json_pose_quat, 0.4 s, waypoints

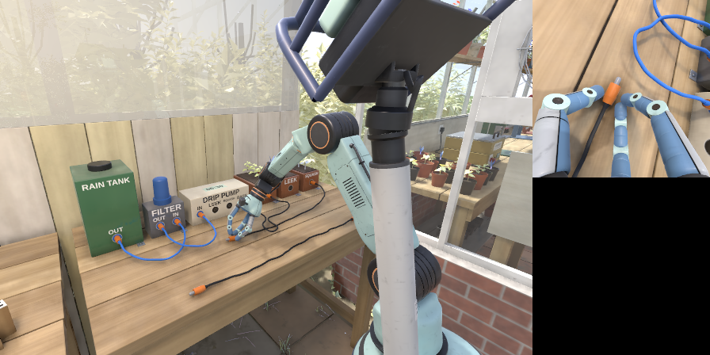R 519 15 23, 20 60 -78, 96 -29 2, 19, tips 0 -36 146, 7 4 147, -8 3 146. Base. Camera -129 603 527, 61 -72 -32, -76 -65 1
{"arm": {"position": [0.519, 0.015, 0.023], "rotation": [0.190, -0.754, -0.565, -0.274], "gripper": 0.019, "thumb": [0.000, -0.036, 0.146], "index": [0.007, 0.004, 0.147], "middle": [-0.008, 0.003, 0.146]}, "base": [0.000, 0.000, 0.000]}

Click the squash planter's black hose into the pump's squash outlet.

{"arm": {"position": [0.519, 0.015, 0.011], "rotation": [0.189, -0.755, -0.566, -0.274], "gripper": 0.018, "middle": [-0.008, 0.005, 0.147]}}
